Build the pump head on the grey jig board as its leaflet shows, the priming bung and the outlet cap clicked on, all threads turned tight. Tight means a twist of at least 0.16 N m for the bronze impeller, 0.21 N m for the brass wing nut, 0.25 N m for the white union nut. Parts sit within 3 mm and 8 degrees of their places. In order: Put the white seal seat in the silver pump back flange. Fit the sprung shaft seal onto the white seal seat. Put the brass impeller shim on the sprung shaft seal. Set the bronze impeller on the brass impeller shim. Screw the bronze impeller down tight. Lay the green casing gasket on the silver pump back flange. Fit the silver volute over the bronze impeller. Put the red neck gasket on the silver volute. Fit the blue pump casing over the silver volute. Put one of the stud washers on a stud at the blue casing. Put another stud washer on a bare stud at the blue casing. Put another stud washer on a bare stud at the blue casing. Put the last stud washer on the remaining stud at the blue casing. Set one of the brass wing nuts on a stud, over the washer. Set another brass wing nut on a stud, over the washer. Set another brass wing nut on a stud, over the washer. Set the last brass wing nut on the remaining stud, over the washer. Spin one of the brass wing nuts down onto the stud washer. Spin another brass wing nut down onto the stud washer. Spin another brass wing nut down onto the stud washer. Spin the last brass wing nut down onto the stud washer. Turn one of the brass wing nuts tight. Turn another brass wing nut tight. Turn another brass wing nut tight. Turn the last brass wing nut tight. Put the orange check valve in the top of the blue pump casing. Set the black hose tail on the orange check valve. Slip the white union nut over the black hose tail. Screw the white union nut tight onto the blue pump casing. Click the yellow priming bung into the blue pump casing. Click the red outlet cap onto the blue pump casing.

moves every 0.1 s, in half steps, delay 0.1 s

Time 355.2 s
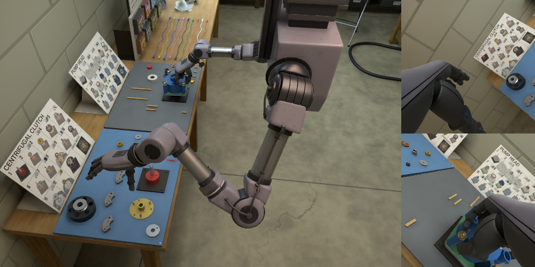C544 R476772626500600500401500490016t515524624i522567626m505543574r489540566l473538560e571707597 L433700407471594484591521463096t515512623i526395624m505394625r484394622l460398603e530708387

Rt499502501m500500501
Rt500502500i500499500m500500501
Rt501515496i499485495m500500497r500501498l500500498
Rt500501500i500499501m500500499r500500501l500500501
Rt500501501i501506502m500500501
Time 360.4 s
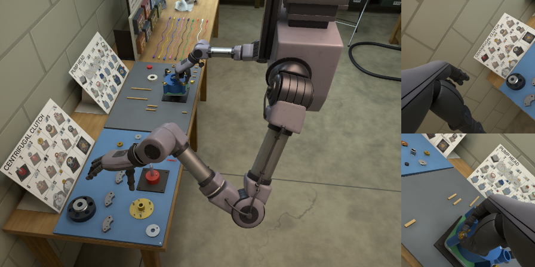C544 R475772626500600500400500494001t514534624i521557624m505543571r489540563l473538557e571707597 L433700407471594484591521463096t515512623i526395624m505394625r484394622l460398603e530708387

R502500500500576500500t504519493i499483493m500500497r500500497l500500498
R501500502500578500500t506521492i499481491m500500497r500501497l500500498
R502498500502578500500t507522491i498479490m500500497r500501497l500501498
R502498500502576500500m500500497l500501498
R501498502502566500500t508515495i499485494m500500497r500501498l500501498
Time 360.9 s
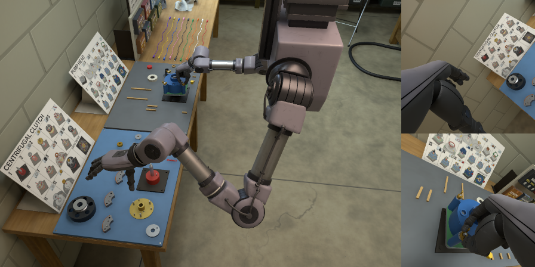C544 R476772626500600499424500565000t511536623i521556625m505544566r488541557l473539553e572717582 L433700407471594484591521463096t515512623i526395624m505394625r484394622l460398603e530708387

R501498502502550499500t509517494i499483493m500501498l500501498
R501498502500540498500t509519493i498481491m500501498r500501499
R502498500500538500500t509522492i498479490m500501499r500501499l500501499
R502498500500538500500
R502500500500536498500i498478490
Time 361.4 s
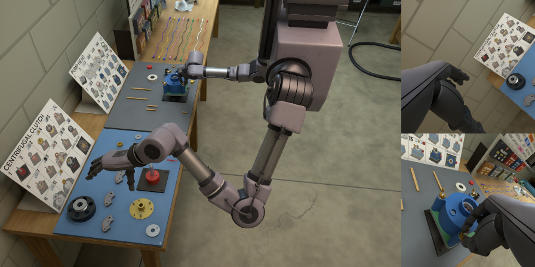C544 R476771626499600500453500588000t511536623i521557625m505545563r488543556l472540551e566719576 L433700407471594484591521463096t515512623i526395624m505394625r484394622l460398603e530708387

R502498500500538498500t510522492i498479490
R502498500500538498500
R502500500500536498500t511520493i498481491
R502500500500538498500t511519493i498482492
R502500499500538500500t512518493i499483492
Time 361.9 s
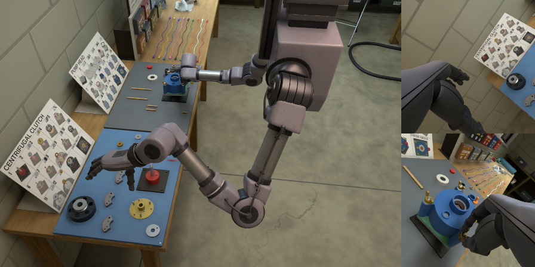C544 R476772626500600500486500599000t510536624i521556625m505545563r488543555l472540551e558720571 L433700407471594484591521463096t515512623i526395624m505394625r484394622l460398603e530708387

R502500499500536500500t512517494i499484493
R502500499500526498500
R502500499500520498500
R502500500498514500500t513517494
R502500500499514498500
